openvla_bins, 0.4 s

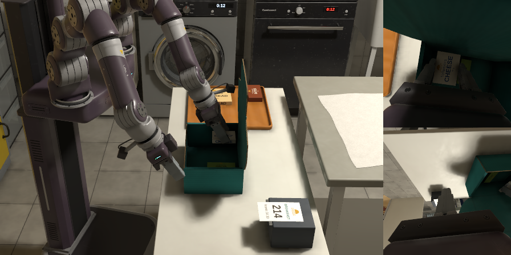R -35 123 1342, 50 70 52, -14 -53 84, 0. L 106 20 1656, 46 76 45, -2 52 -85, 54. Base. Camera 986, 0 -85 -53

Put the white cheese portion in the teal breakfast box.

128 128 128 128 128 128 0 128 165 152 128 128 128 141 128 128 128
